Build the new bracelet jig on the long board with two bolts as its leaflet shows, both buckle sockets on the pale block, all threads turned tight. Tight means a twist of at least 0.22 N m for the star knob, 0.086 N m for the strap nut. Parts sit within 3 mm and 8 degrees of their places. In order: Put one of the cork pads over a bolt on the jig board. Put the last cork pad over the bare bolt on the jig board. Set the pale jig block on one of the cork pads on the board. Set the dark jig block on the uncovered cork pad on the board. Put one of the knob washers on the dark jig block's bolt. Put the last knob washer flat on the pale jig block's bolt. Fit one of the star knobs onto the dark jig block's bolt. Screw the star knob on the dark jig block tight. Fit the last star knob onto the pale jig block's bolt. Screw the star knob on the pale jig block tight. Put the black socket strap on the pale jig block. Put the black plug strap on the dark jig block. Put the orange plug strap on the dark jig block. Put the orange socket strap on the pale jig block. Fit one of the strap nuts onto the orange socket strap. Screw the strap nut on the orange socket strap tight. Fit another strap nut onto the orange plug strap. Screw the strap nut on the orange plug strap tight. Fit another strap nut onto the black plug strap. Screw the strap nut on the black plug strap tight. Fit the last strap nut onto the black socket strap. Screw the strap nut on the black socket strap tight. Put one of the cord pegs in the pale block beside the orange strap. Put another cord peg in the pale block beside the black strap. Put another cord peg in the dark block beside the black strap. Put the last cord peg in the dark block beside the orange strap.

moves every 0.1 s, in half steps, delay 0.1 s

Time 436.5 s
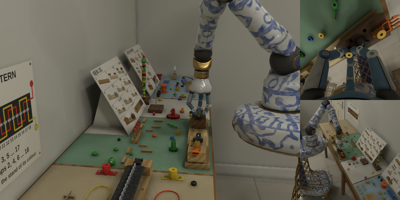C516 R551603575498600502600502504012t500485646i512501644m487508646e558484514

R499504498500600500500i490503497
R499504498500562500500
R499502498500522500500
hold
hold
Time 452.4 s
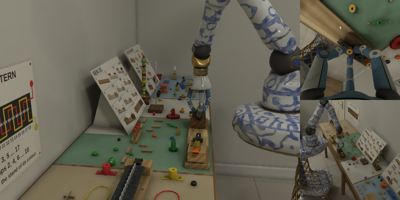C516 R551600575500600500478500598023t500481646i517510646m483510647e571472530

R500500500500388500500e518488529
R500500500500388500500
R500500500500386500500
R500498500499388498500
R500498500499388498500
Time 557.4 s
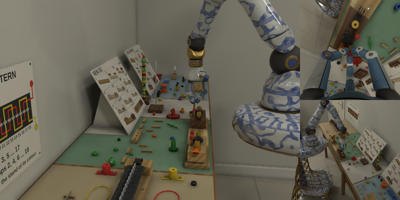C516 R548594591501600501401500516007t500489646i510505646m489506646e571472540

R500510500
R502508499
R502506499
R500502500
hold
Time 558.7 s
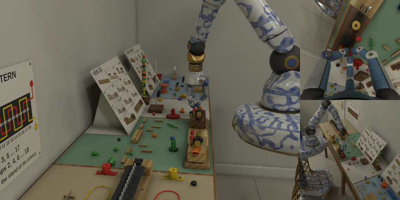C516 R548599591500600501401500516007t500489646i510505646m489506646e569474542

R500508500
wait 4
Rt500506497i492496496m508495495
Rt500501500i499500500m501500500
Rt500499500i501500500m499500500
Rt500498500i501501500m499501500
Rt500498499i502501499m498501499
Rt500497500
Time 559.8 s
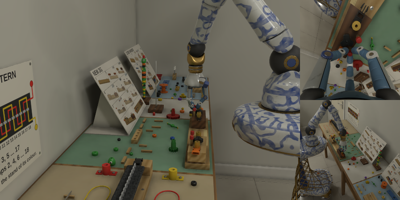C516 R548600591500600501401500516012t500487646i512506646m487507646e568474543

Rt500496500i503502500m497502500
Ri503502500
Ri503502501
Rt500499500
Rt500499500
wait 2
R500484500t500494500i505503500m495503500
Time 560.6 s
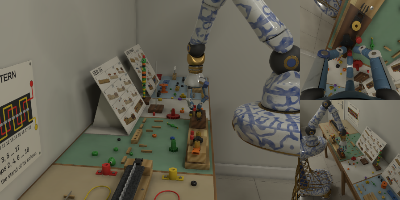C516 R548600591500600501401500516020t500482646i516509647m484509646e568474543

R500468500t500493500i506504500m494504500
R502454499500498500500
R500444496500494500500
R499436479500472500500e550468470
R497432461499448498500
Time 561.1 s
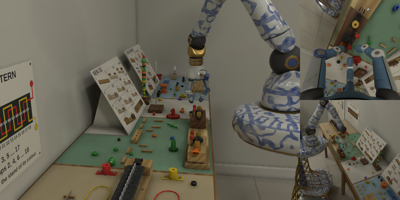C516 R548589590500600501401500511034t500475646i521512647m479513646e578468537

R498436450499434498500
R499440447499430498500
R497442448497428499500
R497444448497430499500
R498452454499440498500
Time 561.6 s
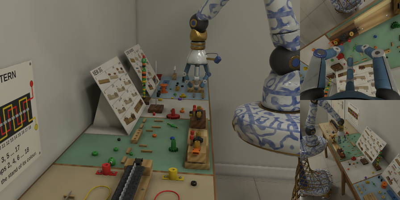C516 R547571576499600501414500450034t500475646i522513647m478513646e600459535

R500460462499450498500
R499472474497466499500
R499484483497480499500
R498492492499490498500
hold
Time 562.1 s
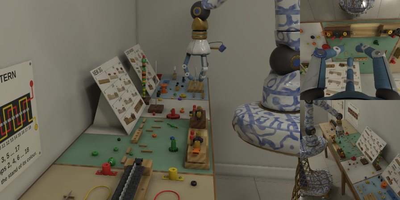C516 R547563568500600500436500423034t500475646i522513647m478513646e608458536

hold
hold
hold
hold
hold
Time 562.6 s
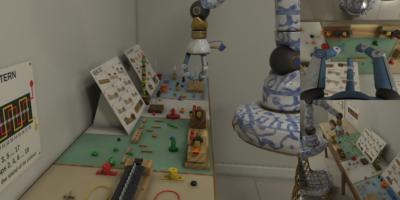C516 R547563568500600500437500423034t500475646i522513647m478513646e608458536

hold
hold
hold
hold
hold
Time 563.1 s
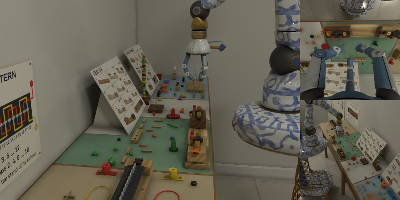C516 R547563568500600500437500423034t500475646i522513647m478513646e608458536

done
